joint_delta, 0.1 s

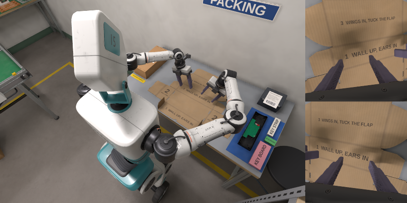R joints 85 33 -92 62 -76 75 -152, 590 -189 57, 1 31 -95, -3 -95 -31, 75. L joints 85 5 -93 46 -77 73 -143, 594 -13 55, -1 -31 -95, -3 -95 31, 75. Torso joints 320. Base. Camera -110 -385 976, 40 43 -81, 62 -78 -10

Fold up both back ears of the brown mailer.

R488488497496494485506500 L487476498469497491491500 B500500500
